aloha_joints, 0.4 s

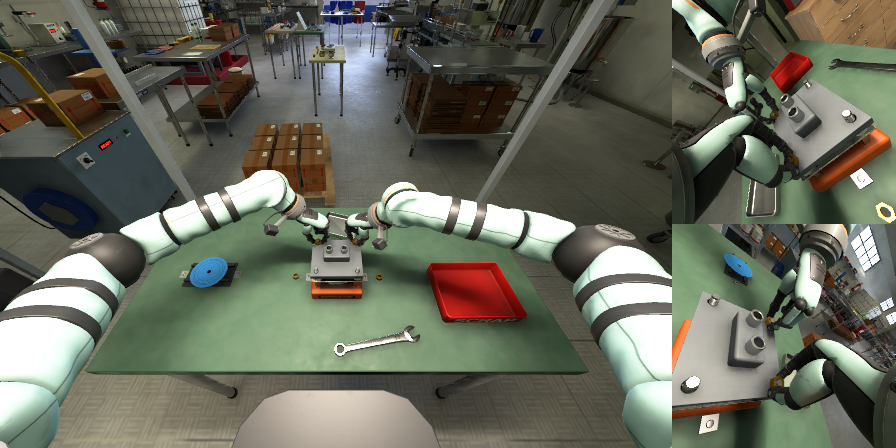R joints 68 47 -68 100 80 -60 36, 507 -55 121, 0 -1 -100, 64 77 -1, 4, tips 13 28 104, 13 52 105, 6 37 56. L joints 65 40 -58 85 111 -71 -15, 506 49 122, 0 1 -100, -11 99 1, 4, tips 11 -27 104, 15 -51 105, 5 -37 56. Torso joints 290. Base. Head 0 42. Camera 119 -1 599, 69 0 -73, 0 -100 0
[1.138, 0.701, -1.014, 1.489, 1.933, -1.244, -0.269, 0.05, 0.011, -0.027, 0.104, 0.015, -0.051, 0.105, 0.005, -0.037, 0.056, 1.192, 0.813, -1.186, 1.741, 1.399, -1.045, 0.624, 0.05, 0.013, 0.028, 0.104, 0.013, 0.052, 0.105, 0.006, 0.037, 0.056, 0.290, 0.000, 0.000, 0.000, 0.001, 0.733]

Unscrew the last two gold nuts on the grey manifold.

[1.141, 0.777, -1.122, 1.789, 1.260, -1.187, 0.915, 0.00, 0.017, -0.040, 0.100, 0.016, -0.037, 0.100, 0.006, -0.038, 0.053, 1.207, 0.693, -1.098, 1.386, 2.156, -1.295, -0.553, 0.00, 0.014, 0.042, 0.100, 0.015, 0.038, 0.100, 0.006, 0.038, 0.053, 0.290, 0.000, 0.000, 0.000, 0.000, 0.733]
